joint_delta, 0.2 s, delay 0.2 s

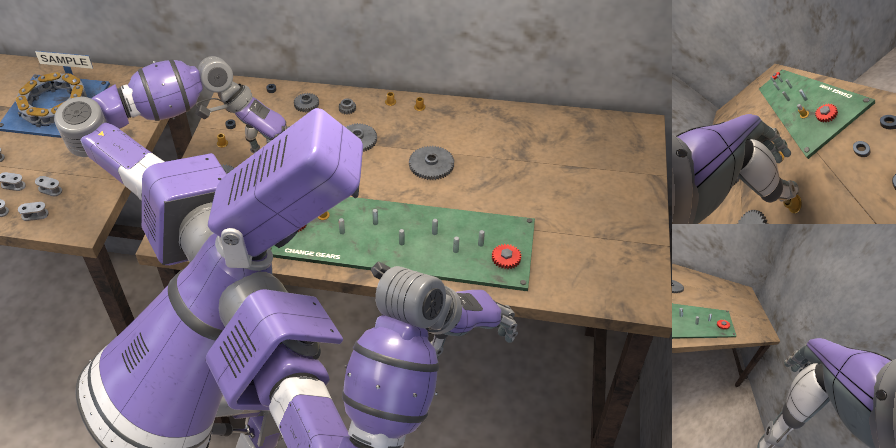R joints 83 104 9 118 112 -101 30, 320 -364 306, 0 0 -100, 100 0 0, 96, tips 15 -12 123, 21 106 124, 4 106 125, -13 107 122. L joints 111 120 -70 125 126 -64 -46, 314 384 82, 1 0 -100, -68 74 -1, 35, tips 15 -22 125, 24 -72 126, 6 -72 125, -10 -40 66. Torso joints 293. Base. Camera -134 -956 1390, 27 61 -74, 88 -47 -6

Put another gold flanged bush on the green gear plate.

R499501501500500500500500 L505548456353530451389499t500500500i500500500m500500500r500500500
